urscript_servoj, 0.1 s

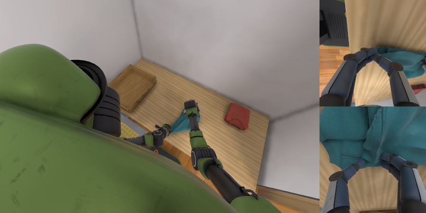R joints -33 19 64 -25 -49 -135, 562 59 29, 0 6 -100, -100 1 0, 36, tips 0 -27 145, 12 26 146, -12 26 147. L joints -46 -35 115 -47 -48 -105, 300 96 50, 21 -11 -97, 98 8 20, 0, tips 0 2 145, 12 0 146, -12 -5 147. Torso joints 738. Base. Camera 85 36 924, 38 25 -89, 55 -84 0
servoj([-0.5746, 0.3236, 1.1107, -0.4321, -0.8477, -2.3487]) # right
rq_move(182) # right
set_thumb([0.000, -0.027, 0.145]) # right
set_index([0.012, 0.026, 0.146]) # right
set_middle([-0.012, 0.026, 0.147]) # right
servoj([-0.8004, -0.6057, 2.0015, -0.8191, -0.8353, -1.8345]) # left
rq_move(255) # left
set_thumb([0.000, 0.002, 0.145]) # left
set_index([0.012, 0.000, 0.146]) # left
set_middle([-0.012, -0.005, 0.147]) # left
set_torso([0.738])
set_base([0.000, 0.000, 0.0000])

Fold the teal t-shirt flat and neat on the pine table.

servoj([-0.5788, 0.3257, 1.1047, -0.4456, -0.8475, -2.3408]) # right
rq_move(193) # right
set_thumb([0.000, -0.023, 0.145]) # right
set_index([0.012, 0.022, 0.146]) # right
set_middle([-0.012, 0.021, 0.147]) # right
set_thumb([0.000, -0.020, 0.131]) # left
set_index([0.012, 0.016, 0.137]) # left
set_middle([-0.012, 0.014, 0.137]) # left
